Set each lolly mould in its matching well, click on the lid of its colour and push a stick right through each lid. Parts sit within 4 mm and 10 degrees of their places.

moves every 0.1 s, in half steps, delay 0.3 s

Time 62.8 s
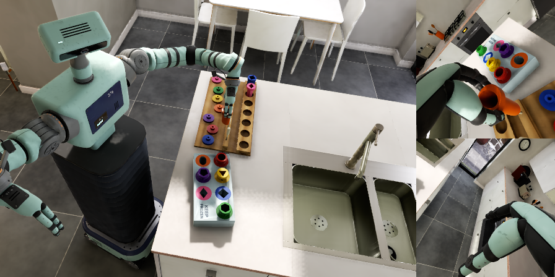C551 R421668316500600500589500455081t513490603i518589604m503590605e352678335 L536740474500600500502500600043t513489604i520435605m505434605e496724550

L454502425499534502500e528514436
L454510425500534500500
L456520430498532499500
L460530438498528499500
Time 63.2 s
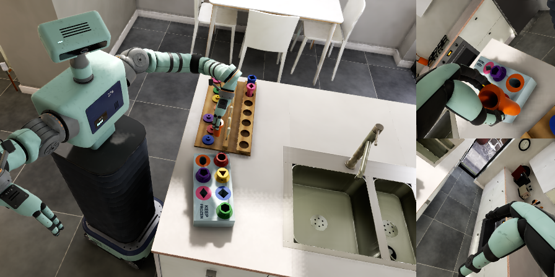C551 R421668316500600500589500455081t513490603i518589604m503590605e351678335 L526740457500600500528500596043t513489604i520435605m505434605e502726538

L468542451500524500500
L476550464499518502500
L484554478497510501500t500486498e486546474
L491554490498504499500
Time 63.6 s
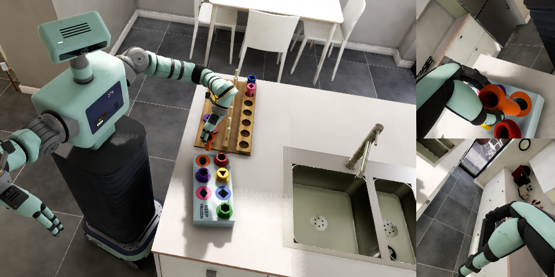C551 R421668316500600500589500455081t513490603i518589604m503590605e351678335 L517746442500600501549499587043t513489604i520435605m505434605e506730524

L496540501
L499516504
hold
hold
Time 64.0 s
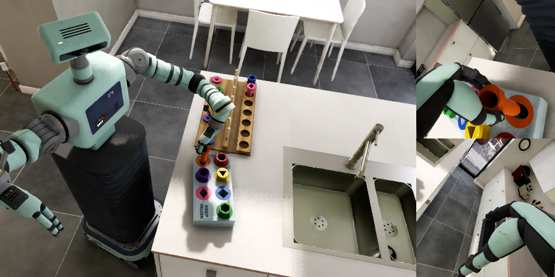C551 R421668316500600500589500455081t513490603i518589604m503590605e352679335 L514758437500600500555500583043t512490604i520435605m505434605e504739518

hold
L499496502500502500500
L499498504
L497502508500504500500
L499506510
L500506506
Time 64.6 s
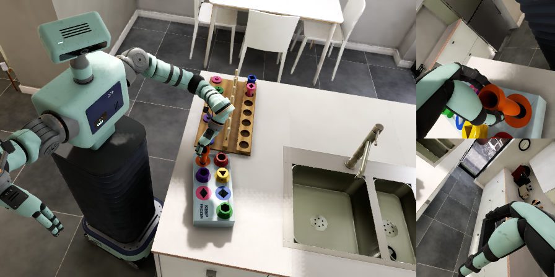C551 R421668316500600500589500455081t513490603i518589604m503590605e352678335 L514760437500600500556500583043t512490604i520435605m505434605e503740518

L499508504
L497514503
L499524502
L499536502
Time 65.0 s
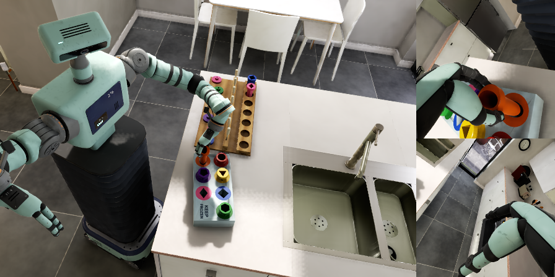C551 R421668316500600500589500455081t513490603i518589604m503590605e352678335 L514761438500600500557500582043t512490604i520435605m505434605e503741518

L499544502
L499542502
L499528504e485522495
L497510503
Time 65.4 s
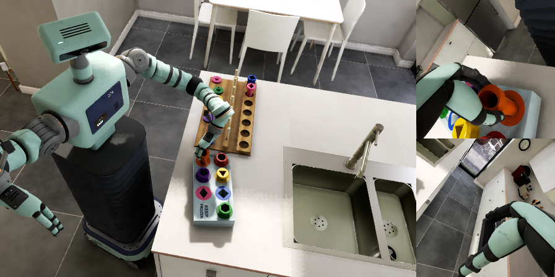C551 R421668316500600500589500455081t513490603i518589604m503590605e352678335 L514767438500600500557500582043t512490604i520435605m505434605e501744518

hold
hold
hold
Lt500493500i500504500m500504500
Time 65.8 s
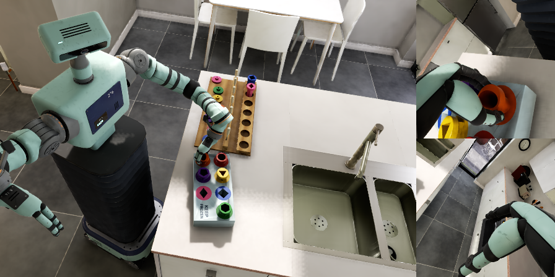C551 R421668316500600500589500455081t513490603i518589604m503590605e352678335 L514774438500600500557500582043t512490604i520435605m505434605e498748518

Lt500499500i500499500m500500501
L499498502t500501500m500499500
Lt500501500i500498500m500498500
Lt500502500i500498500m500498499
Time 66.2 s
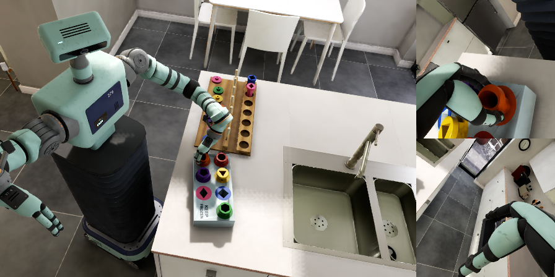C551 R421668316500600500589500455081t513490603i518589604m503590605e352678335 L514773438500600500557500582043t512490604i520435605m505434605e498748518

Lt500502500i500497500m500497500
Lt500507500i500491500m500493500
Lt501506500
Lt501503500m500495500
hold
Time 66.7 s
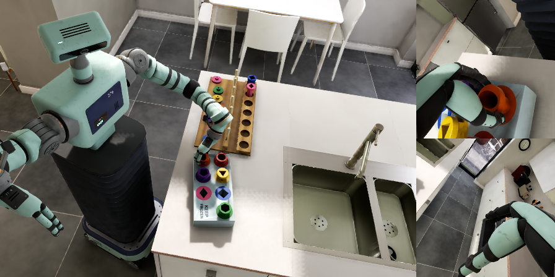C551 R421668316500600500589500455081t513490603i518589604m503590605e352678335 L514774438500600500557500582049t512493604i520432605m505431605e498748518

hold
hold
L501480504
L502452507500498500500
L511434525500492500500
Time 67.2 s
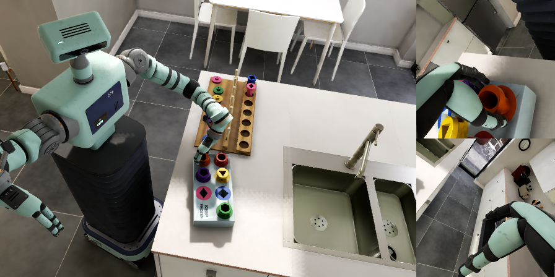C551 R421668316500600500589500455081t513490603i518589604m503590605e352678335 L514774438500600500557500582060t513497604i520424605m505425605e498748518

L523432550498482499500
L533446570498472499500
L542466582500468500500e485478569
L545480587499466502500e478486566
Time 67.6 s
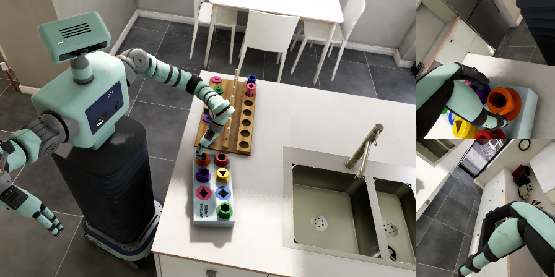C551 R421668316500600500589500455081t513490603i518589604m503590605e352678335 L516763441500600500553500585060t513497604i520424605m505425605e501743520

L543488586499466502500e474488565
L543494584502466501500e471490560
L543496584503466499500
L543498584501466498500
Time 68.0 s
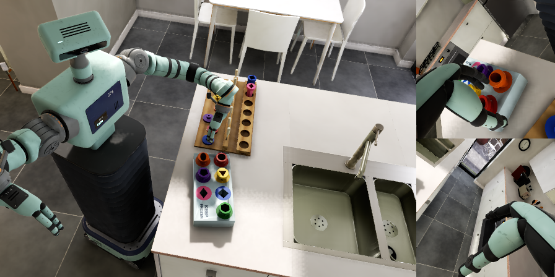C551 R421668316500600500589500455081t513490603i518589604m503590605e351678335 L525757459500600499531501595060t513497604i520424605m505425605e498738535

L543498584500466500500
L543498586502466501500
L543496586503466499500e473490535
L541496584501466498500
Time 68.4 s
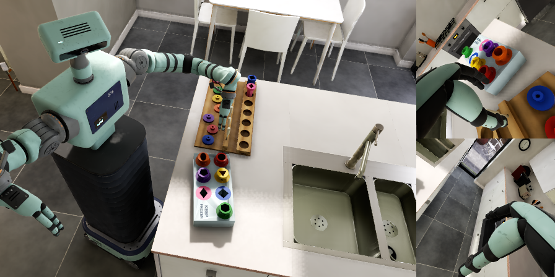C551 R421668316500600500589500455081t513490603i518589604m503590605e352678335 L535756477500600499505501600060t513497604i520424605m505425605e491735548

L541496584500466500500
L544496582500466500500
L543496584503466499500
L541496584503466499500
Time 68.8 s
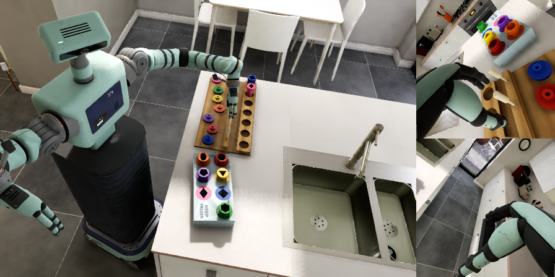C551 R421668316500600500589500455081t513490603i518589604m503590605e352678335 L545756496500600499479501598060t513497604i520424605m505425605e485733557

L541496584500466500500e490496509
L541498584500466500500
L544498582501466498500
L544496582503464499500
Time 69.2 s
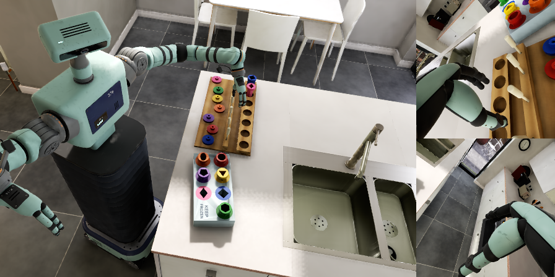C551 R421668316500600500589500455081t513490603i518589604m503590605e352678335 L555756514500600500455500589060t513497604i520424605m505425605e481730562

L544496582502464501500
L542498582501466498500
L542502582501468498500
L539508577503468499500
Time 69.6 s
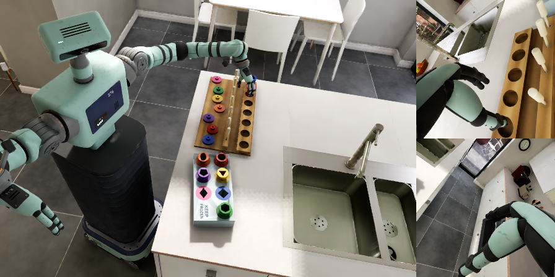C551 R421668316500600500589500455081t513490603i518589604m503590605e352678335 L565756532500600500433500574060t513497604i520424605m505425605e481728563

L537514572502470501500
L531522559502474501500
L522532541503482499500
L511530523503490499500
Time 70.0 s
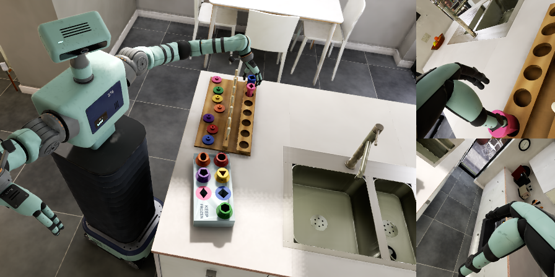C551 R421668316500600500589500455081t513490603i518589604m503590605e352678335 L574757550500600499417500556060t513497604i520424605m505425605e484725561

L504514508
hold
hold
hold
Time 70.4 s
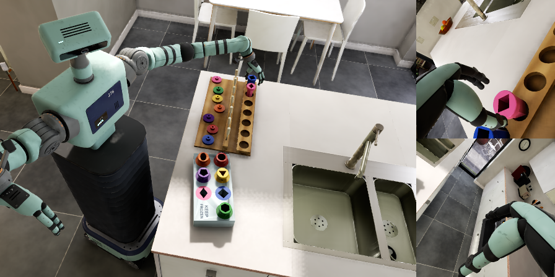C551 R421668316500600500589500455081t513490603i518589604m503590605e352678335 L578764558499600500411500545060t513497604i520424605m505425605e488726558

hold
L497516497
L496534494
L497540497
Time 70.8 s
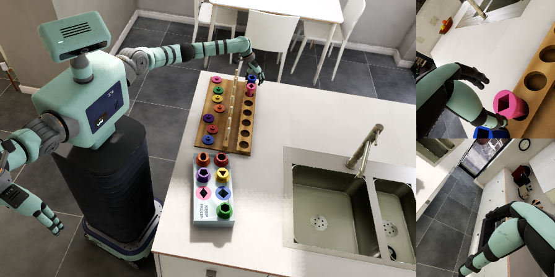C551 R421668316500600500589500455081t513490603i518589604m503590605e352678335 L578764558500600500411500545060t513497604i520424605m505425605e488726557

L498536499
L498522499
hold
hold
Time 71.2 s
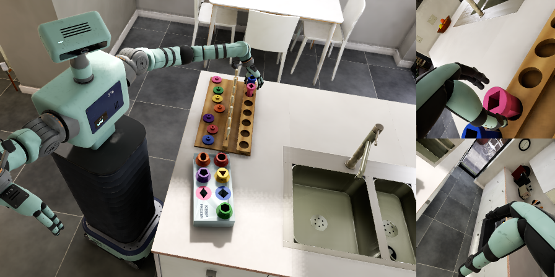C551 R421668316500600500589500455081t513490603i518589604m503590605e352678335 L578771557500600500411500546060t513497604i520424605m505425605e487729556

hold
Lt500494500i500505500m500505500
hold
Li500505500m500505500
Lt500495500i500505500m500505500
Lt500496500i500505500m500505500
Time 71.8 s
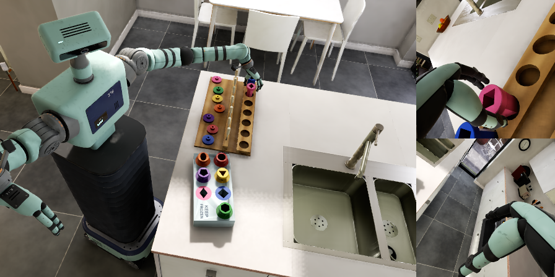C551 R421668316500600500589500455081t513490603i518589604m503590605e352678335 L578773557500600500411500546059t513496604i520425605m505425605e487730556

Lt500496500i500505500m500505500
Lt500501500i500505500m500505500
Lt500498500i500501500m500501500
Lt500492499i499502499m500502499
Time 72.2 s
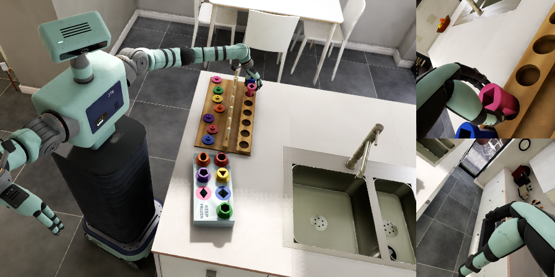C551 R421668316500600500589500455081t513490603i518589604m503590605e352678335 L578773557500600500411500546046t513490605i520432605m505432605e487730556

Lt501485499i499504500m500504499
L497480501t501485498i499506499m500506498
L497450501t501485498i500508499m500508498
L497422497t500486498
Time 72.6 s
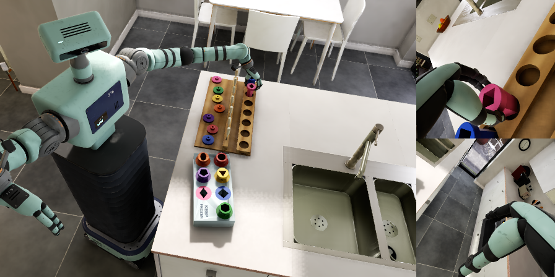C551 R421668316500600500589500455081t513490603i518589604m503590605e352678335 L578773557500600500411500546044t513490604i520434605m505433605e487730556

L493402489
L487398475498498499500i499507499
L481406456
L472424438500498500500
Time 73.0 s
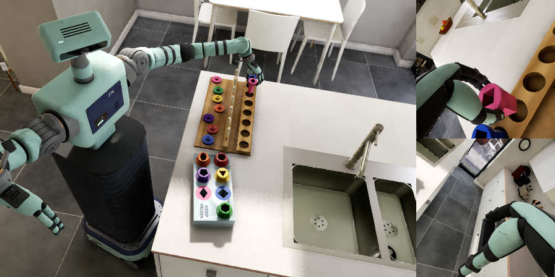C551 R421668316500600500589500455081t513490603i518589604m503590605e352678335 L578762557500600500411500546042t513488604i521434605m505434605e487726558

L467444421500498500500
L463464409498498499500
L461482404497498501500e488494511
L461492402497498501500e494500504
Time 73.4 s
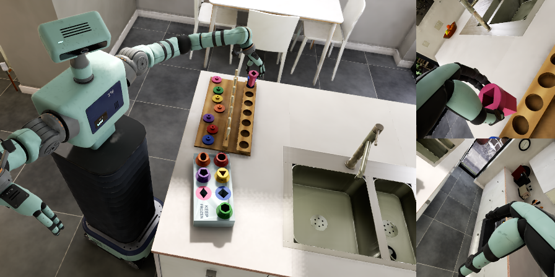C551 R421668316500600500589500455081t513490603i518589604m503590605e352678335 L573743546500600501410500544042t513488605i520434605m505434605e484719563

L462498401497498501500e500498500
L460500400498496499500e508496494
L459500402e514496490
L459500402497498501500e523498482
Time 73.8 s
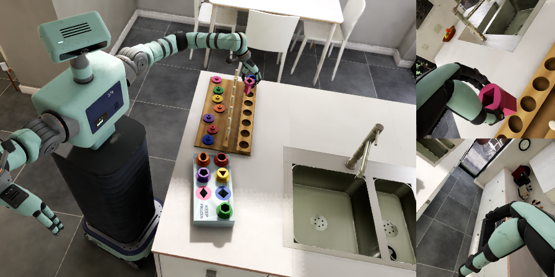C551 R421668316500600500589500455081t513490603i518589604m503590605e352678335 L565740525500600501409500542042t513488605i520434605m505434605e481717566

L462500401497498501500e529500476
L462498401e533504471
L461498402498498499500e537508464
L461500402498496499500e543510455
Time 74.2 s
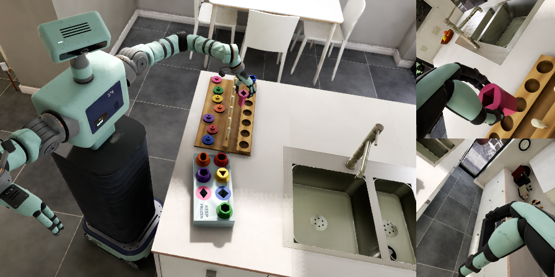C551 R421668316500600500589500455081t513490603i518589604m503590605e352678335 L557741504500600501408500540042t513488605i520434605m505434605e484715564

L459500402e546514446
L459498402497498501500e549512436
L461498402e546514431
L461498404500498500500e546510427
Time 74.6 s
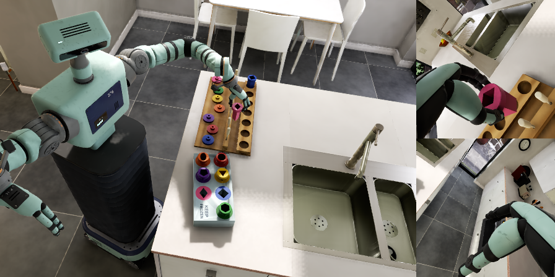C551 R421668316500600500589500455081t513490603i518589604m503590605e352678335 L549741482501600501407500537042t513488605i520434605m505434605e492717556

L461496404500496500500e544506420
L461498404e540510414
L461498404497498501500e533506410
L461500404497498501500e528502406
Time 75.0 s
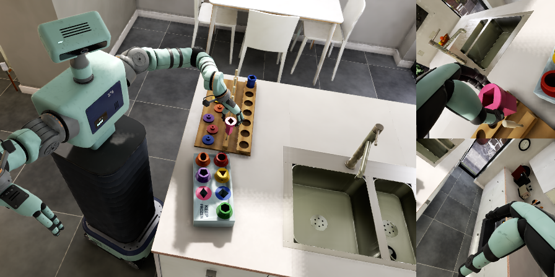C551 R421668316500600500589500455081t513490603i518589604m503590605e352678335 L540742460500600501407500536042t513488605i520434605m505434605e503719541

L461498404498496499500e523498402
L460498406e517496400
L460498406498498499500e509494399
L461502409e501496403
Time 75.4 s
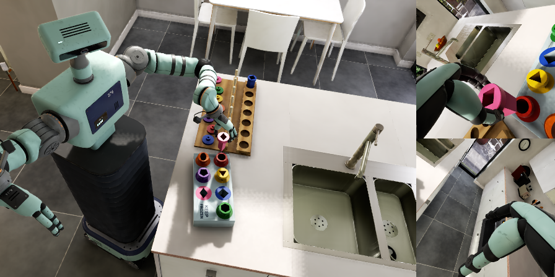C551 R421668316500600500589500455081t513490603i518589604m503590605e351678335 L532742438500600500406500534042t513488605i520434605m505434605e510720521

L462506411499498502500e494498405
L465514416500496500500t502486498
L469522424
L474534439
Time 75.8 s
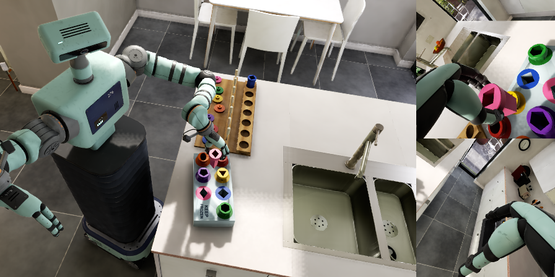C551 R421668316500600500589500455081t513490603i518589604m503590605e352678335 L524743417500600501405500532042t513488605i520434605m505434605e513719499

L480546453497500501500
L487552470
L492554487
L496540499498500499500
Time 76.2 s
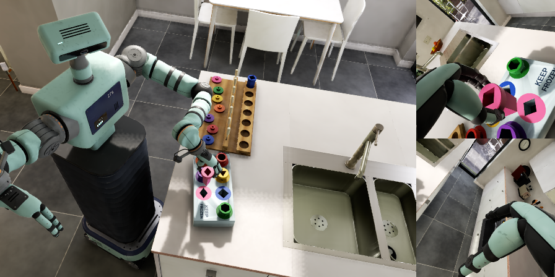C551 R421668316500600500589500455081t513490603i518589604m503590605e352678335 L517749401500600501405500530042t514489605i520434605m505434605e509720481

L499516504
L499502504
Lt500485498m500507499
hold
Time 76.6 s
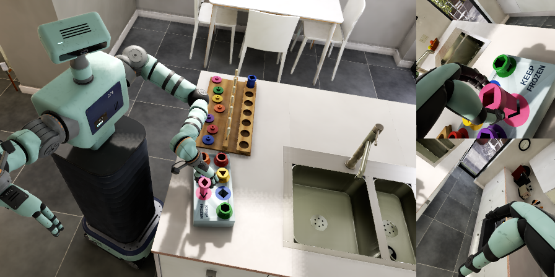C551 R421668316500600500589500455081t513490603i518589604m503590605e352678335 L516760398500600500404500530042t514489605i520434605m505434605e506726478

hold
hold
L501496504
hold
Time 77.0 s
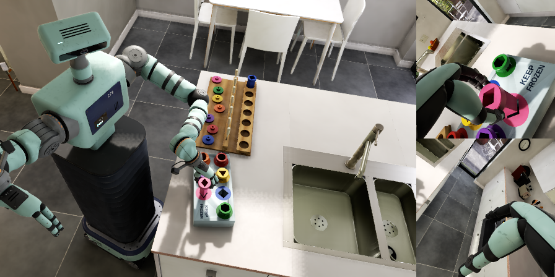C551 R421668316500600500589500455081t513490603i518589604m503590605e352678335 L516760398500600500405500530042t514489605i520434605m506434605e506727478

L501498504
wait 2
L499498504
L498502506501500498500
L498504506
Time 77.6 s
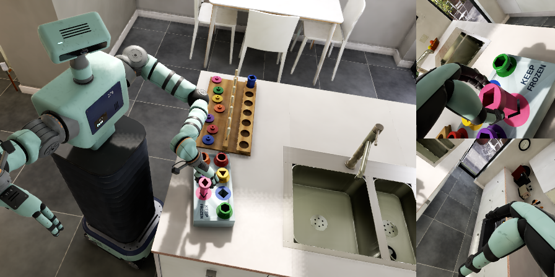C551 R421668316500600500589500455081t513490603i518589604m503590605e352678335 L516760398500600500404500530042t514489605i520434605m506434605e506727479

L499504504
L499508502
L499516502
L499530504t499486498
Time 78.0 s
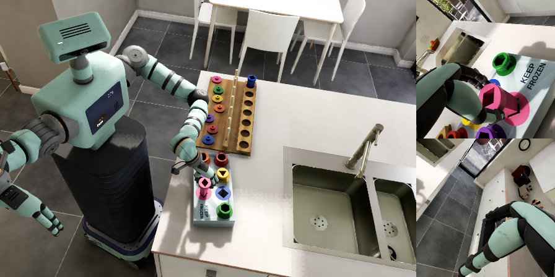C551 R421668316500600500589500455081t513490603i518589604m503590605e352678335 L516761398501600501405501530042t514489605i520434605m506434605e506727479

L499542504
L499544504
L497536501
L497518501
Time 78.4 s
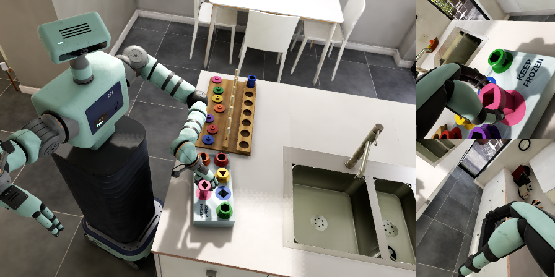C551 R421668316500600500589500455081t513490603i518589604m503590605e352678335 L516767398501600501404501530042t513489605i520434605m506434605e505729479

L499504504
hold
hold
Lt501489499i499505500m500506499
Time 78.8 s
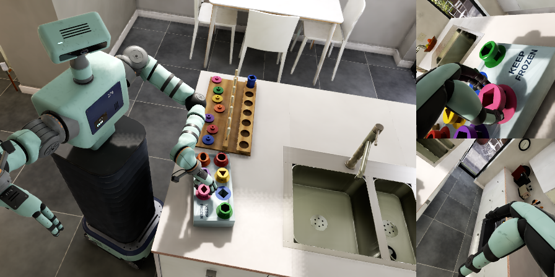C551 R421668316500600500589500455081t513490603i518589604m503590605e352678335 L516774398501600501405501530042t512488605i520434605m506434605e504733480

Lt500496500i500502500m500502500
Lt500501500i500499500m500499500
Lt500501500i500499500m500499500
Lt500502500i500498500m500498500
Lt500502500i500498500m500498500
Lt500506500i500494500m500494500
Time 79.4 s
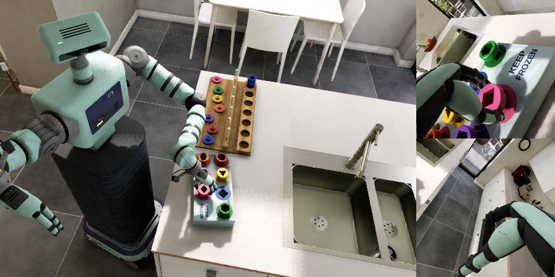C551 R421668316500600500589500455081t513490603i518589604m503590605e352678335 L516774398501600501405501530045t512490605i521433605m506433606e504733480

Lt500506500i500493500m500493500
L499496502
hold
hold
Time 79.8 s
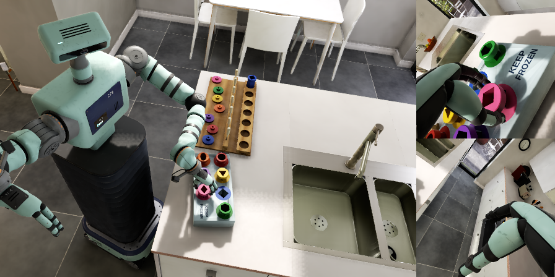C551 R421668316500600500589500455081t513490603i518589604m503590605e352678335 L516774398501600501404501530052t512493605i521429605m506429606e504733480

hold
L499492504
L499464504
L501432504
L501410511
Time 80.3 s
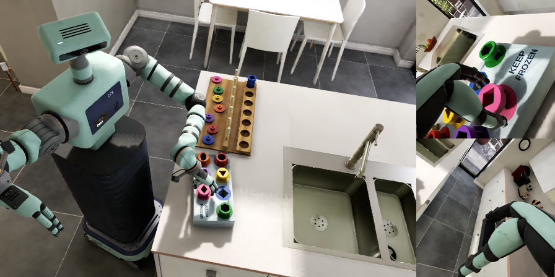C551 R421668316500600500589500455081t513490603i518589604m503590605e352678335 L516773398501600501405501530060t512497605i521425605m506425605e504733480

L502400518500498500500
L509398530500496500500
L513402542500494500500
L520416560500492500500
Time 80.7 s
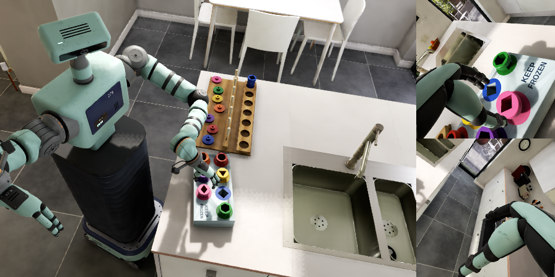C551 R421668316500600500589500455081t513490603i518589604m503590605e352678335 L516759399501600500404501530060t512497605i521425605m506424605e506728480

L527432577500492500500
L531452591500490500500
L532472598502488501500
L536488601502488501500
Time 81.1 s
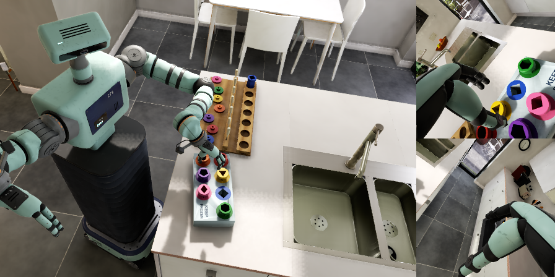C551 R421668316500600500589500455081t513490603i518589604m503590605e352678335 L520739409501600500403501525060t512497605i521425605m506424605e511717485

L537494603501488503500e499500590
L537498603501488503500e492506592
L535500603500488500500e486504592
L535500603500488500500e480502590
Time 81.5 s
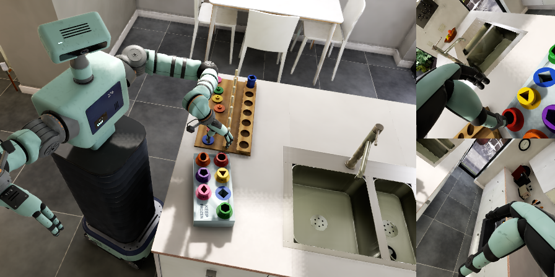C551 R421668316500600500589500455081t513490603i518589604m503590605e352678335 L528734430501600500402501517060t512497605i521425605m506424605e514710503

L535498603502488501500e476502585
L536496601502488501500e471500581
L536496601502488501500e466498581
L536498601500488500500e462496576
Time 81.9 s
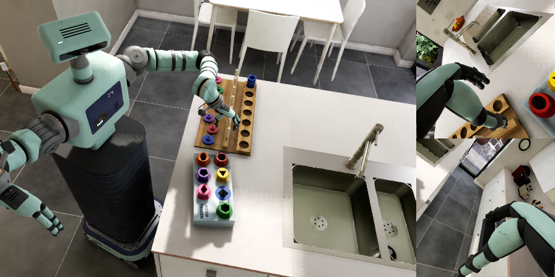C551 R421668316500600500589500455081t513490603i518589604m503590605e351678335 L536734452501600499400501508060t512497605i521425605m506424605e511712524

L534498600501488498500e459494573
L534496600501488498500e457490564
L536498601502488501500e454488562
L536498601502488501500e454484556
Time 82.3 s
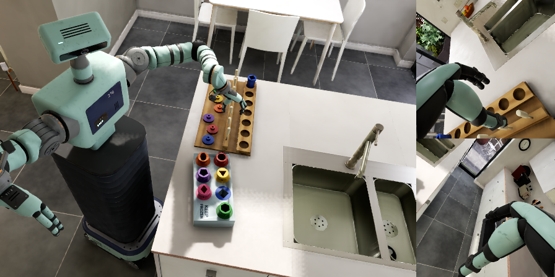C551 R421668316500600500589500455081t513490603i518589604m503590605e352679335 L544734474500600499400500500060t512497605i521425605m506424605e504711542

L534498600501488498500e457482547
L534498600500488500500e458482543
L534496600502488501500e460482537
L534496600503488499500e464484530
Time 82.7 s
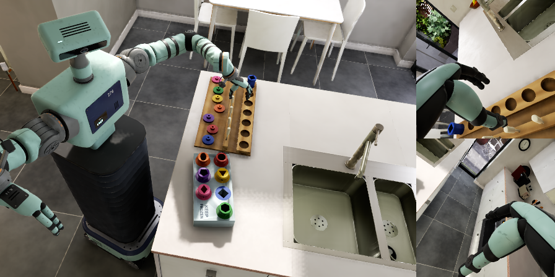C551 R421668316500600500589500455081t513490603i518589604m503590605e351678335 L552734496500600500400500491060t512497605i521425605m506424605e494708556

L534496600501488498500e468488525
L534498600500488500500e477496518
L534496600500488500500
L534498598501488498500
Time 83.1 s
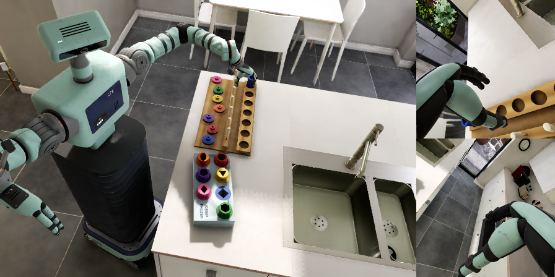C551 R421668316500600500589500455081t513490603i518589604m503590605e351678335 L560734517500600500402500482060t512497605i521425605m506424605e485704564

L534496598503488499500
L532498598502488501500
L532500598502488501500
L532508593501488498500
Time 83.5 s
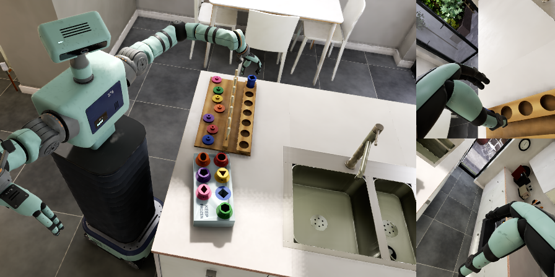C551 R421668316500600500589500455081t513490603i518589604m503590605e352678335 L568734539500600499404500474060t512497605i521425605m506424605e480704567

L530520586501488498500
L525536576502490501500
L523550563502492501500
L517558548503494499500
